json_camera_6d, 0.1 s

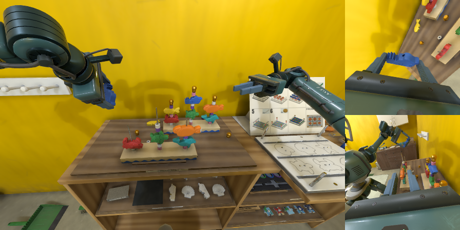R 246 -92 417, -97 23 -9, -20 -51 84, 27. L -214 -70 379, -6 21 98, 23 95 -19, 81. Base. Camera 410, 0 -86 -52
{"right": {"position": [0.246, -0.092, 0.417], "rotation": [-0.149, -0.830, -0.537, -0.197, -0.508, 0.839], "gripper": 0.027}, "left": {"position": [-0.214, -0.070, 0.379], "rotation": [0.970, -0.217, 0.108, 0.235, 0.953, -0.192], "gripper": 0.081}, "base": [0.000, 0.000, 0.000]}

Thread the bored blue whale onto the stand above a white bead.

{"right": {"position": [0.246, -0.091, 0.417], "rotation": [-0.149, -0.830, -0.537, -0.197, -0.508, 0.839], "gripper": 0.027}, "left": {"position": [-0.197, -0.084, 0.359], "rotation": [0.859, -0.496, 0.126, 0.509, 0.853, -0.111], "gripper": 0.078}, "base": [0.000, 0.000, 0.000]}
